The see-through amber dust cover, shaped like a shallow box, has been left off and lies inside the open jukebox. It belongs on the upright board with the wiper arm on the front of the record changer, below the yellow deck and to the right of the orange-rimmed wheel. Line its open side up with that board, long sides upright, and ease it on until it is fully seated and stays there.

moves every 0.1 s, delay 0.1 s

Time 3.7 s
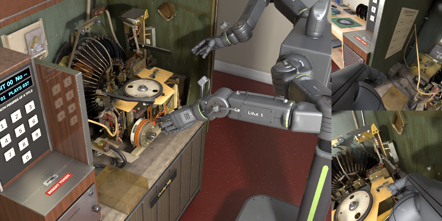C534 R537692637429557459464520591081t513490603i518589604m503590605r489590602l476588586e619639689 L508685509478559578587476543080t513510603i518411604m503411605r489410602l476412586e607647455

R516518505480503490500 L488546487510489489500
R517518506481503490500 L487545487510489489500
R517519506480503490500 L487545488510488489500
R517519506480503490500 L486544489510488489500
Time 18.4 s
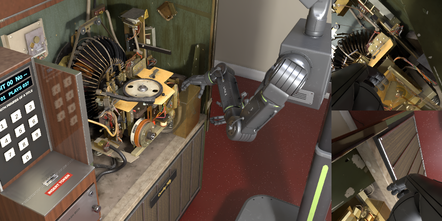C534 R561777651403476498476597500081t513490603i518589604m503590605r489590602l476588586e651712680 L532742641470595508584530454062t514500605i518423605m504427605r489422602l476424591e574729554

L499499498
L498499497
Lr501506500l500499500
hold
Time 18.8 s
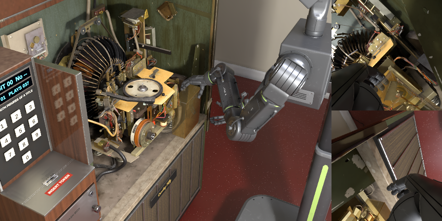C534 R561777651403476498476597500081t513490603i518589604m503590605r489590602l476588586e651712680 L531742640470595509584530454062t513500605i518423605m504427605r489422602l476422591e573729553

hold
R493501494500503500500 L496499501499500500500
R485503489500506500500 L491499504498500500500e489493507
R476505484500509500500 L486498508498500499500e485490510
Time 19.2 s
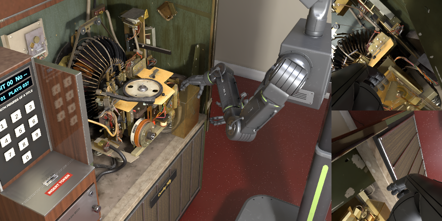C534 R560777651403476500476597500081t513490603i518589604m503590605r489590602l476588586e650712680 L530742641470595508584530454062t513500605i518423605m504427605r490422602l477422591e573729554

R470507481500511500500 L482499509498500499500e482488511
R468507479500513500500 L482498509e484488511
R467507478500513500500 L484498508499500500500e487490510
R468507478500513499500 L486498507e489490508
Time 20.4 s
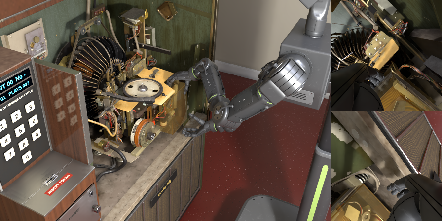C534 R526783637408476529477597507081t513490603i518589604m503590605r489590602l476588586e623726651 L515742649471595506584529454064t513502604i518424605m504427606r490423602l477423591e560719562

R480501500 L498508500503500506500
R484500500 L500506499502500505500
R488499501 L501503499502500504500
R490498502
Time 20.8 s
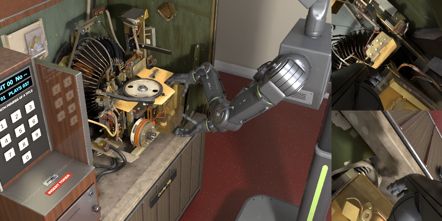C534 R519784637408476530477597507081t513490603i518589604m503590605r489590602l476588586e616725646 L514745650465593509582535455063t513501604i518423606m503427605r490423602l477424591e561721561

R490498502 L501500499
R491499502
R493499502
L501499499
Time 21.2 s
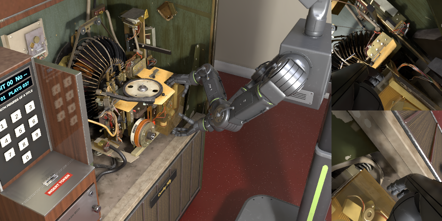C534 R515783638408476530477597507081t513490603i518589604m503590605r489590602l476588586e613724644 L514745650463593509581537455063t513501604i518423605m503427605r490423602l477424591e562721560

R499499500
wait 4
R501499499
L502499500
hold
hold
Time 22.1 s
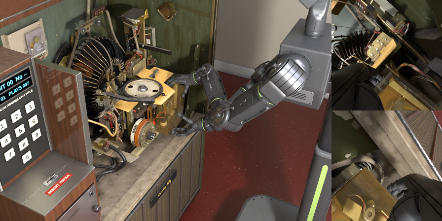C534 R515783638407476530477597507081t513490603i518589604m503590605r489590602l476588586e612724643 L514745650463593509581537455063t513501604i518423605m503427605r490423602l477424591e562721560

L501499499500500499500
hold
hold
R501495499
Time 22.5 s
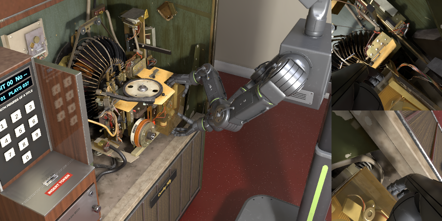C534 R515783638407476530477597507081t513490603i518589604m503590605r489590602l476588586e612724643 L514745650464593510582536455063t513501604i518423605m503427605r490423602l477424591e562721560

R501491499 Lt501472499i500514501m500501500r499504500
Lt500491501i500505501r500501500
Lt500501500i500499500m500499500r500499500l500499500
R501498500 Lt500501500m500499500r501499500
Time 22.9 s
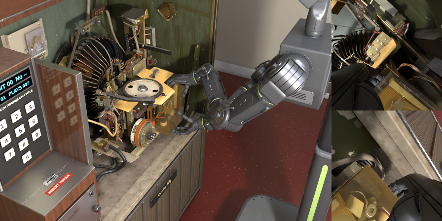C534 R515782638407476530477597507081t513490603i518589604m503590605r489590602l476588586e613724645 L514745650464593509582536455065t513502604i518422606m503427606r490423602l477424591e562721560

L501500499t500501500i500499500m500497500r500498500l500497499
Lt500501500i500499500m500497500r500497500l500497499
Lt500503500i500497500m500496500r500496500l500496499
Li500497500m500497500l500497499
Lt500501500r500498500
Ri500498501 Lt500498500
hold
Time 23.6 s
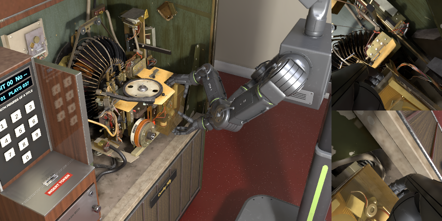C534 R515781638407476530477597507081t513490603i518590604m503590605r489590602l476588586e613724645 L514745650464593509582536455075t513507604i518417605m503422606r490418602l477419590e562721560

L501495500
L501491501
L501486501i500501500m500497500r500499500l500498499
L501484501m500495500
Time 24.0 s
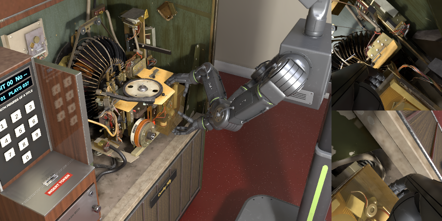C534 R515781638407476530477597507081t513490603i518589604m503590605r489590602l476588586e613724645 L514744650464593509582536455073t513505604i518417605m503422606r490417602l477419589e562721560

L501481500l499496498
L503482497500500501500l498496498
R499498500 L511484489502500503500l499498499
R498497501 L519488480503500505500i500499500e502510480
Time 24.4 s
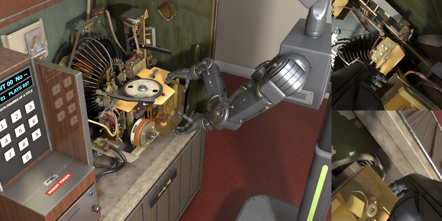C534 R515781638407476530477597507081t513490603i518589604m503590605r489590602l476588586e613724645 L515738650464593510582536455075t513505604i518418605m503417606r490417602l477418589e561720561

R496496502 L524491473503500506500
R495495502 L524494470503500506500t500502500i500497500m500498500r500498500l500497498
R495495503 L522496467503500506500t500506499i500494499m500493500r500493500l500494497
R495495503 L518497463503500506500e518520465
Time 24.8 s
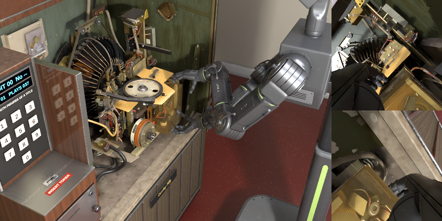C534 R513780639408476530477597507081t513490603i518589604m503590605r489590602l476588586e612723645 L522734641457589513579544457077t513506604i518415605m503416606r490416602l477418589e562724552

R495496503 L512499457503500506500e527522460
R495496503 L505500452503500506500e528519455
R496496503 L501502449503500506500e527515452
R496497502i500498501 L498503449503500506500e530512452
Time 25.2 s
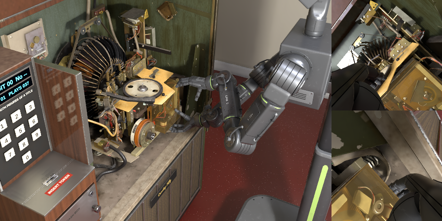C534 R511779640407476530477597507081t513490603i518589604m503590605r489590602l476588586e611722645 L526734626451585517575551458080t513511603i518411604m503410606r490410602l477412586e570732538

R496497502 L497504449503499506500e530508452
R495497502 L497503451503499506500
R496497502 L498502457502499505500
R497498502 L498502467502500504500
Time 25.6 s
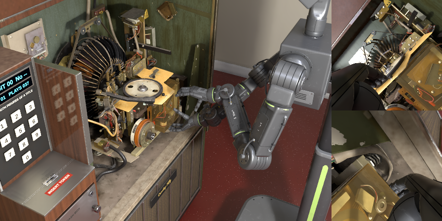C534 R509779641407476530477597507081t513490603i518589604m503590605r489590602l476588586e610722645 L525735608445581521571558461080t513511603i518411604m503410606r490410602l477412586e580735520

R498498502 L499501481
L500500492
hold
hold
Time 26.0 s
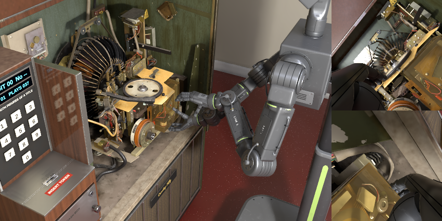C534 R509778641407476530477597507081t513489603i518589604m503590605r489590602l476588586e609721644 L524735601443579522570561461080t513511603i518411604m503410606r490410602l477412586e582733510

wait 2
R499499501
R497500502
R495501504500500499500
R495500504499500497500
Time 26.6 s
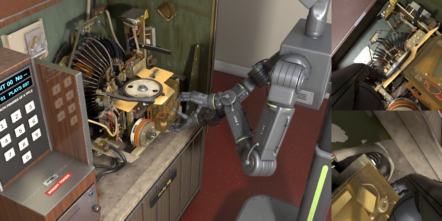C534 R508779641407476530477597507081t512489603i518589604m503590605r489590602l476588586e609721644 L524735601443579522570561461080t513511603i518411604m503410606r490410602l477412586e582733510

R495499503497500495500
R494498503496500494500t503505502
R493498504496500493500 L500500500
R492498504496500493500t504508503i500501500
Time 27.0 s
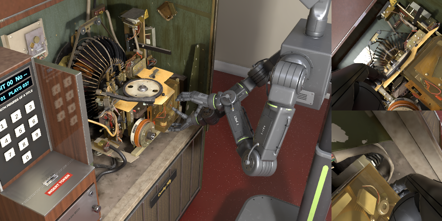C534 R508779642407480530481598505081t510484601i518588605m503590605r489590602l476588586e608721644 L524735601443579522570561461080t513511603i518411604m503410606r490410602l477412586e582733511

R492499505496500492500t505510504
R491499505496500491500t507512504i500502499
R490499505496500492500t508513505
R488499506t509516506
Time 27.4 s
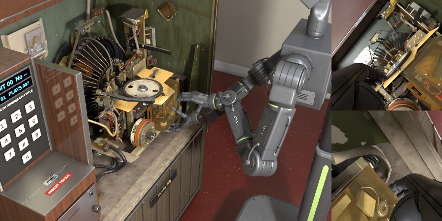C534 R508780642406486530486599502081t508482600i518587605m503590605r489590602l476588586e609720646 L525735601443579522570561461080t513511603i518411604m503410606r490410602l477412586e582733511

Rt510517506
Rt511520507i500503499
R487498506t512521507
R487499506498501494500t513523507
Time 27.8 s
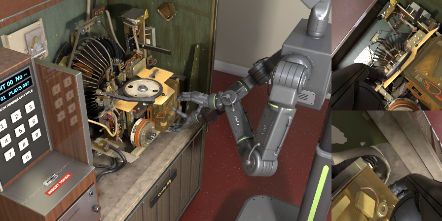C534 R508780642405487530487599500081t508482600i518586605m503590605r489590602l476588586e609720646 L525735601443579522569561461080t513511603i518411604m503410606r490410602l477412586e582733511

R487499507t513524507
Rt514526507
Rt514527507
Rt515528507
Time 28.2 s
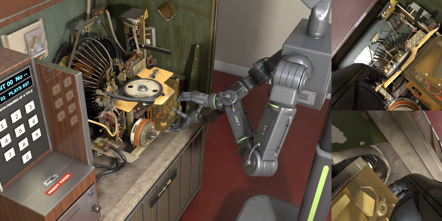C534 R508780642406487530486599500081t509483600i518588605m503590605r489590602l476588586e609720646 L525735601443579522569561462080t513511603i518411604m503410606r490410602l477412586e582733511

Rt515529507
Rt516531507
Rt516532507
Rt516532506
R487501509
R489501508
R491501507
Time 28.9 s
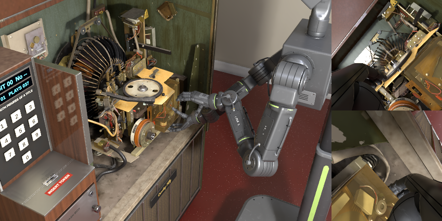C534 R508779641406487530486599501081t512485601i518588605m503590605r489590602l476588586e609720646 L525735601443579522569561462080t513511603i518411604m503410606r490410602l477412586e582733511

R492501506t515530505
R493502506
R494503506
Rt513529505
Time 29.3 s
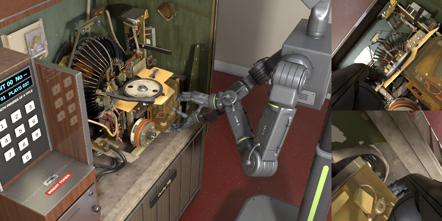C534 R509779641405488530487599501081t514487602i518588605m503590605r489590602l476588586e609720647 L525735601443579522569561462080t513511603i518411604m503410606r490410602l477412586e582733511

Rt513529504
Rt512530504
hold
Rt511531504
hold
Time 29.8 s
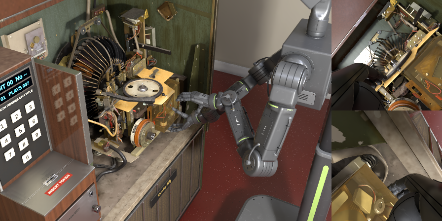C534 R509779640405489530488599501081t515488603i518588605m503590605r489590602l476588586e609720647 L525735601443579522569561462080t513511603i518411604m503410606r490410602l477412586e582733511

R494503507t510531504
R496503506
R497503505t510531504
R498503504t509530504
R499502503
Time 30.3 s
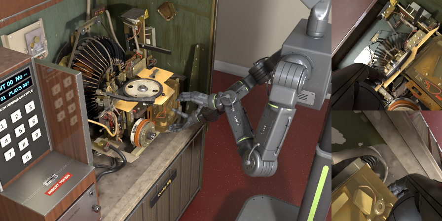C534 R509779640405489531489599501081t516494605i518589604m503590605r489590602l476588586e609720648 L524735601443579522570561461080t513511603i518411604m503410606r490410602l477412586e582733511

R500502502t507524502
R500502502t506522502
Rt505520502
R499502503t504517502
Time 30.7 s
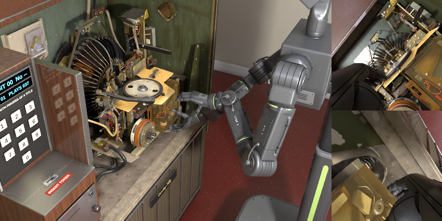C534 R510779640405491531490600500079t517498606i518589604m503590605r489590602l476588586e610720648 L524735601443579522570561461080t513511603i518411604m503410606r490410602l477412586e582733511

Rt503514502
Rt502512502
Rt502511501
R498501503500500500500t501509501
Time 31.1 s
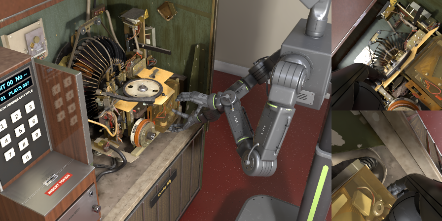C534 R510779640405491531491600500079t516497606i517588604m503590605r489590602l476588586e610720649 L524735601443579522570561461080t513511603i518411604m503410606r490410602l477412586e582733511

R498501503501500503500t501508501
R497501503503500505500t501507501
R497501503504500506500t501506501
R498501502504500507500t501504501
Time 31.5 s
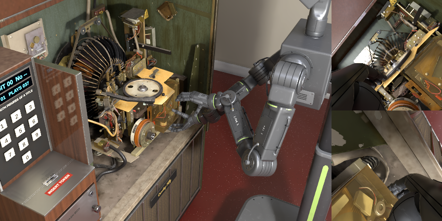C534 R510779641406486530486599503080t515497605i517589604m503590605r489590602l476588586e610721647 L524735601443579522570560461080t513511603i518411604m503410606r490410602l477412586e582733511

R499501502504500507500t501503501
R499500501503500506500t500501500
Rt500499500
Rt500498499
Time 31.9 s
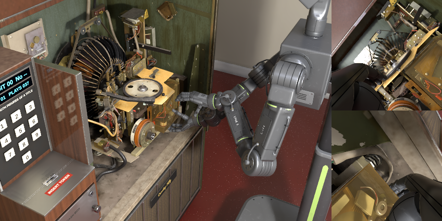C534 R509780641407477530478597507081t514496605i517590604m503590605r489590602l476588586e610722644 L524735601443579522570560461080t513511603i518411604m503410606r490410602l477412586e582733511

R500499500t499497499
Rt499497499
Rt499496499i501499501
R499499501t499496499
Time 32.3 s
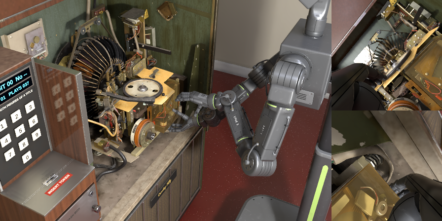C534 R509780642407476530477597507081t514493604i517590604m503590605r489590602l476588586e609722643 L524735601443579522570560461080t513511603i518411604m503410606r490410602l477412586e582733510

R497499502i501498501
R495499504
R495499503499500498500t500499500
R495500504498500497500
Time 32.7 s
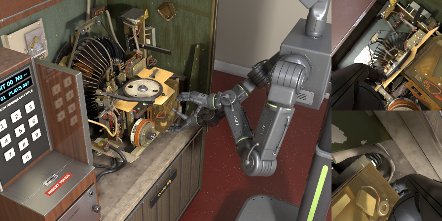C534 R508780642407476529477597507081t512489603i518589604m503590605r489590602l476588586e608722642 L524735601443579522570560461080t513511603i518411604m503410606r490410602l477412586e582733510

R494500504498500496500
R493501505498500496500
R492501505498500496500t502505502i499501500
R492500504497500495500t503507503
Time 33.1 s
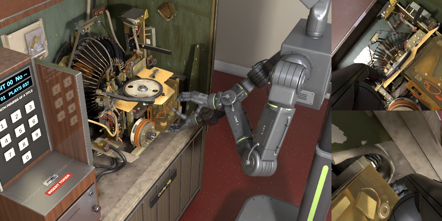C534 R507781643407480530480598505081t510483600i518588605m503590605r489590602l476588586e608721642 L524735601443579522570561461080t513511603i518411604m503410606r490410602l477412586e582733510

R492500504497500494500t505510504
R490500505t506513505
R489500506t507515506
R489499506t508518507
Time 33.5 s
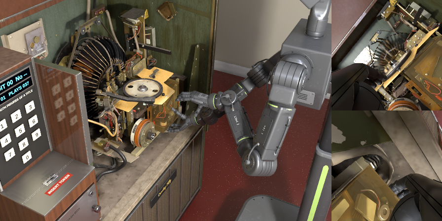C534 R507781643406482530482598504081t509480599i517588605m503590605r489590602l476588586e607721642 L524735601443579522570561461080t513511603i518411604m503410606r490410602l477412586e582733511

R489499505t508520507
R488499506t509522508
Rt509524508
R487499507t510526508
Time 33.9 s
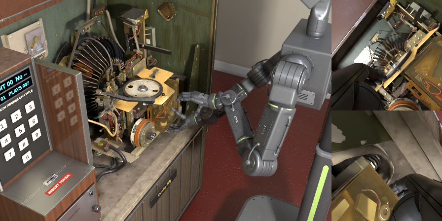C534 R507781643406481529481598504081t509481599i517588605m503590605r489590602l476588586e607721641 L525735601443579522569561461080t513511603i518411604m503410606r490410602l477412586e582733511

Rt511527508
R487500507t511529508
Rt511530508
Rt512530507
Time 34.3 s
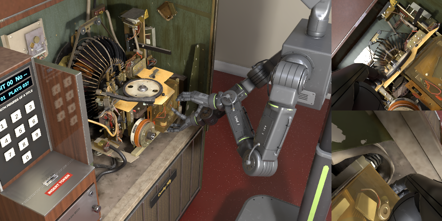C534 R507781643407480529480598504081t510482600i517588605m503590605r489590602l476588586e606721641 L525735601443579522569561461080t513511603i518411604m503410606r490410602l477412586e582733511

Rt512530507
Rt512530507
R486501509t512531507
Rt512532507
Rt512533507
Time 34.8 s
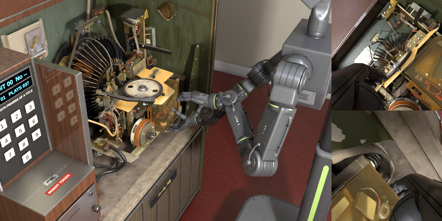C534 R507781643407479529480598504081t511482600i517588605m503590605r489590602l476588586e606721640 L525735601443579522569561462080t513511603i518411604m503410606r490410602l477412586e582733511

Rt513534507
R488502508t513535507
R490504507t513535506
R494507505t513535506
R501509502t512536506
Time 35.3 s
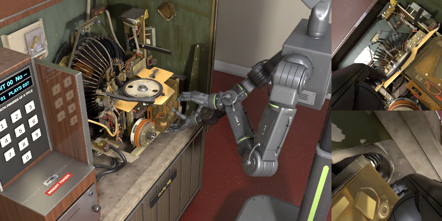C534 R507781642407479529480598505081t512484601i517588605m503590605r489590602l476588586e606721641 L525735601443579522569561462080t513511603i518411604m503410606r490410602l477412586e582733511

R510509500
R522509499
R534504499
R547498500498500497500t504515500
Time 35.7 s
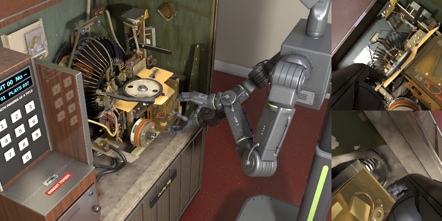C534 R510783641406483530483599504073t519503607i517588605m503590605r489590602l476588586e610722644 L524735601443579522570561461080t513511603i518411604m503410606r490410602l477412586e582733511

R556493502t494486499
R561491503t491475497
R556491504t491475497
R546493503t494484497
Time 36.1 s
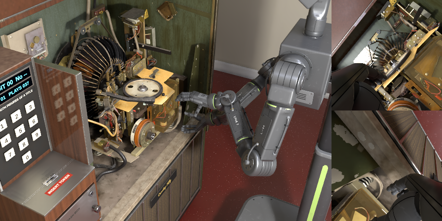C534 R528782642406486530486599502071t518505607i517588605m503590605r489590602l476588586e625725657 L524735601443579522570561461080t513511603i518411604m503410606r490410602l477412586e582733510

R531495502
R517497501
hold
hold
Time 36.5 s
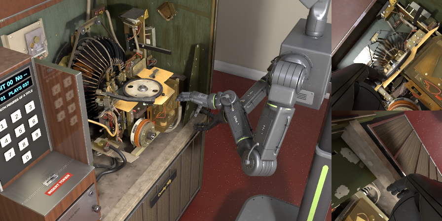C534 R541780643406486530486599502081t513490603i517588605m503590605r489590602l476588586e636724663 L524735601443579522570560461080t513511603i518411604m503410606r490410602l477412586e582733510

hold
hold
hold
hold
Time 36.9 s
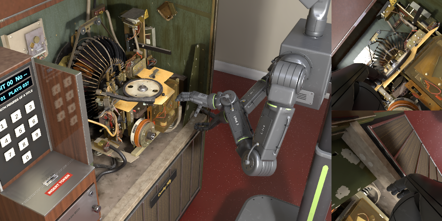C534 R541780643406486530486599502081t513490603i517588605m503590605r489590602l476588586e636724663 L524735601443579522570560461080t513511603i518411604m503410606r490410602l477412586e582733510

hold
hold
hold
hold
